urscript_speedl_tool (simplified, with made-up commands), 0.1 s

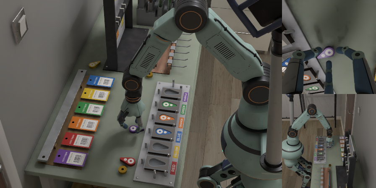R -34 1291 1191, 0 100 0, -53 0 85, 44, tips 0 -30 147, 26 15 147, -26 15 147. Base. Camera 2121, 0 68 73, 100 0 0

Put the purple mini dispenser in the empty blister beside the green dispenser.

speedl(in_tool([0.000, -0.001, 0.044, 0.00, 0.00, 0.00]), a=5)
rq_move(176)
set_thumb([0.000, 0.000, 0.000])
set_index([0.000, 0.000, 0.000])
set_middle([0.000, 0.000, 0.000])
set_base([0.000, 0.000, 0.00])
